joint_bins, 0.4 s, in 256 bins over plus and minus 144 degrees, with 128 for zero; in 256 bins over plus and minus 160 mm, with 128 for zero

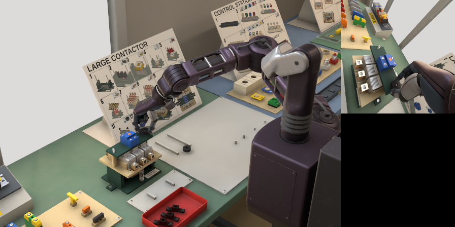R joints 108 32 -106 102 79 -52 45, 538 -11 129, 0 0 -100, 84 54 0, 8, tips 11 25 104, 14 55 105, 6 37 54, -8 33 50, -18 33 45. Torso joints 607. Base. Camera -394 896 979, 58 -63 -52, -74 -67 -1

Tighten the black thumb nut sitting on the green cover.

137 113 118 125 130 111 175 0 128 128 129 128 128 128 128 129 128 128 129 127 128 129 127 127 128 128 128
